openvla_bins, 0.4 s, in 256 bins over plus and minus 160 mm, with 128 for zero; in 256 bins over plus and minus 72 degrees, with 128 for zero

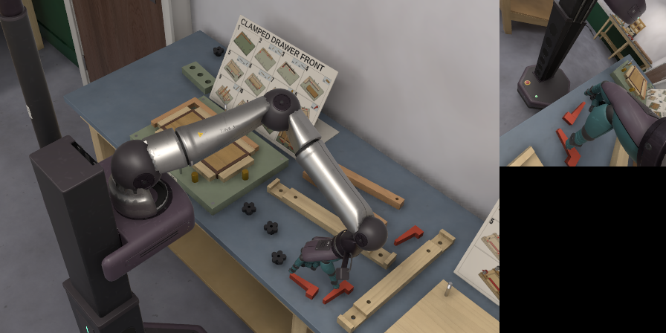R 157 272 1637, 0 70 71, -92 -28 28, 71, tips 15 -12 123, 16 104 124, 6 44 74, -10 41 66, -21 39 60. Base. Camera 1440, 0 -70 -71

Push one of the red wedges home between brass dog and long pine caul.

127 137 140 128 128 128 124 127 142 129 127 116 129 128 128 128 128 128 128 128 128 128 128 128 128
